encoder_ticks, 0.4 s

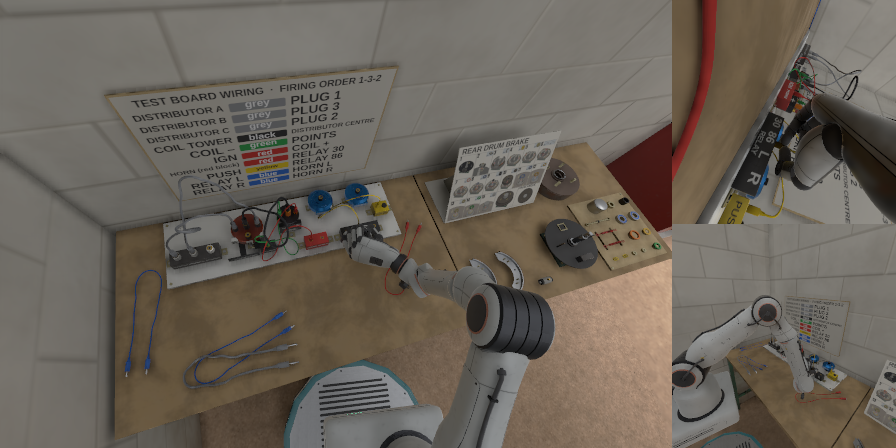R joints 17 48 113 -42 -83 -38, 728 27 67, 96 10 -28, -10 99 3, 0, tips 21 53 154, 26 78 157, 9 64 89, -14 61 79, -32 59 72. Torso joints 539. Base. Camera 300 244 989, 42 -14 -89, -9 -99 11
2238,2599,3330,1569,1108,1618,0,21,53,154,26,78,157,9,64,89,-14,61,79,-32,59,72,539,0,0,2048

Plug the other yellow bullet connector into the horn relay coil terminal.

2240,2599,3332,1569,1107,1617,0,21,51,154,26,80,158,9,64,89,-15,62,79,-31,59,72,539,0,0,2048
